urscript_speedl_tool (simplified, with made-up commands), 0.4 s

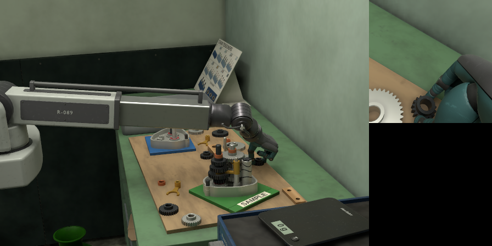R 227 668 1614, -13 95 28, 95 4 32, 9, tips 15 23 122, 16 63 122, 7 32 74, -8 28 68, -17 31 59. Base. Camera 695, -1 31 95, 100 4 0

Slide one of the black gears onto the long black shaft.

speedl(in_tool([0.089, -0.046, -0.080, -0.11, 0.00, 0.30]), a=5)
rq_move(255)
set_thumb([-0.002, -0.028, 0.012])
set_index([-0.005, 0.025, 0.009])
set_middle([0.000, 0.002, -0.005])
set_ring([0.000, 0.000, -0.006])
set_little([0.001, 0.000, -0.003])
set_base([0.000, 0.000, 0.000])
